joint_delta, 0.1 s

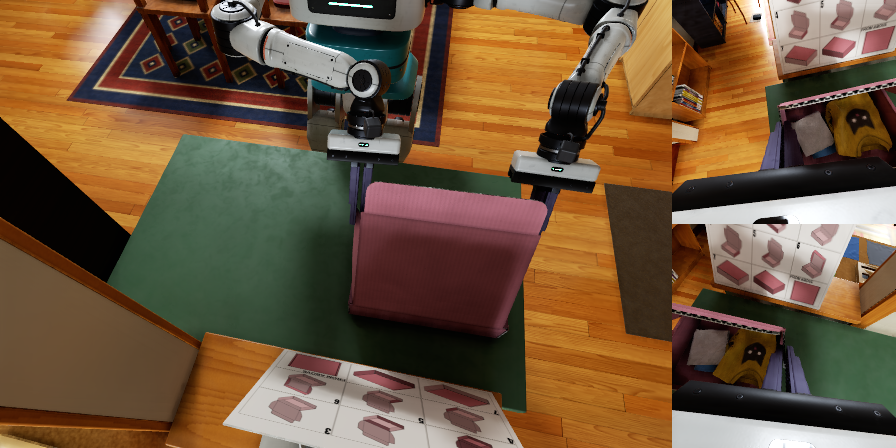R joints 98 -7 -92 66 -115 79 69, 608 106 235, 59 4 -81, 11 -99 4, 7. L joints 102 72 -97 95 78 -61 25, 596 433 227, 59 1 -81, -2 -100 -3, 3. Torso joints 329. Base. Camera 986 180 903, -46 -15 -87, -22 97 -5

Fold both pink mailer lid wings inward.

R494479499479491504555499 L493496501509488502567501 B500500500
